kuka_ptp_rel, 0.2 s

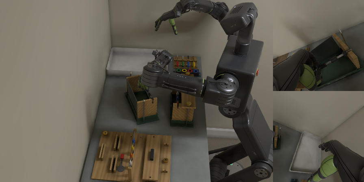R joints 87 58 -58 117 -109 96 -129, 470 -248 330, 0 0 -100, 100 1 0, 96, tips 15 -12 123, 21 106 124, 4 106 125, -13 107 122, -28 104 102. L joints 97 12 -109 101 68 -98 134, 467 56 127, -3 3 -100, -71 -71 0, 0, tips 18 -36 106, 19 -52 107, 6 -44 65, -10 -42 57, -22 -42 52. Torso joints 449. Base. Camera -61 1376 1390, 30 -68 -67, -92 -40 -1

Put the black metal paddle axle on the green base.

L: PTP_REL {A1 -1.32, A2 -0.30, A3 -0.67, A4 -0.57, A5 -1.21, A6 0.61, A7 0.43}
